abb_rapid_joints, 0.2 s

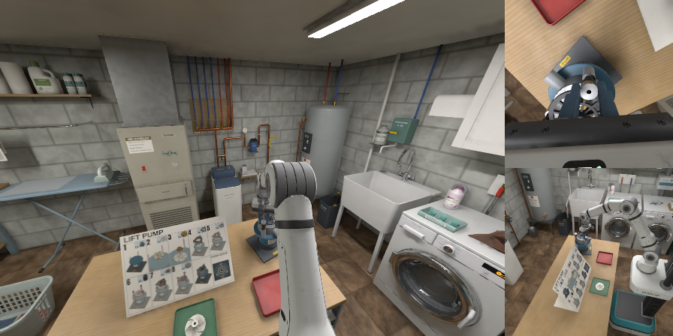R joints 14 32 90 0 58 -168, 620 -140 213, 0 0 -100, 44 90 0, 24. Torso joints 592. Base. Camera 12 121 780, 87 -29 -39, -32 -95 0
MoveAbsJ [14.1,31.9,90.2,0.2,58.1,-167.9], vmax, fine, tool0;
g_MoveTo 24.1;
Set_torso [591.8];
Set_base [0.0,0.0,0.0];

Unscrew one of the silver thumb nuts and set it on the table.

MoveAbsJ [14.1,31.5,90.4,0.1,57.9,-167.9], vmax, fine, tool0;
g_MoveTo 0.2;
Set_base [0.0,0.1,0.0];
